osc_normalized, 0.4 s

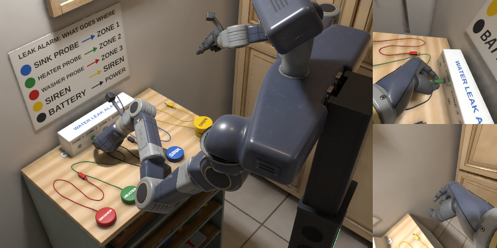R 490 -358 225, 67 18 -72, 26 -97 0, 12, tips 15 27 124, 15 66 125, 6 44 74, -10 40 66, -22 39 60. L 647 74 41, 69 -25 -68, -9 -96 26, 0, tips 11 -35 124, 16 -57 126, 7 -45 62, -10 -43 56, -22 -42 51. Base. Camera -196 806 1072, 41 -62 -67, -85 -53 -2

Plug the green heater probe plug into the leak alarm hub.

[0.000, 0.000, 0.000, 0.000, 0.000, 0.000, 0.74, 0.000, 0.000, 0.000, 0.000, 0.000, 0.000, 0.000, 0.000, 0.000, 0.000, 0.000, 0.000, 0.000, 0.000, 0.000, 0.012, -0.006, 0.005, 0.000, 0.000, 0.000, 0.99, 0.022, -0.096, -0.074, 0.020, 0.085, -0.078, 0.000, 0.000, 0.000, 0.000, 0.000, 0.000, 0.000, 0.000, 0.000, 0.000, 0.000, 0.000]
